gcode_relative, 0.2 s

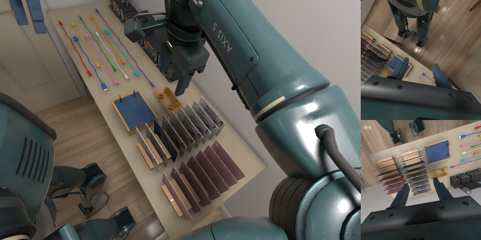R 422 -42 360, 0 11 -99, 16 98 11, 62. L 246 273 374, -26 -22 -94, -26 95 -15, 62. Base. Camera 209 -249 665, 43 31 -85, 74 -65 14

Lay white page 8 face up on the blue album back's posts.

T1 G91 G1 X1.5 Y-14.9 Z-15.1 A2.6 B0.7 C-5.3 S25.6
T2 G91 G1 X-17.4 Y-13.4 Z-2.7 A-6.1 B9.2 C7.2 S25.6
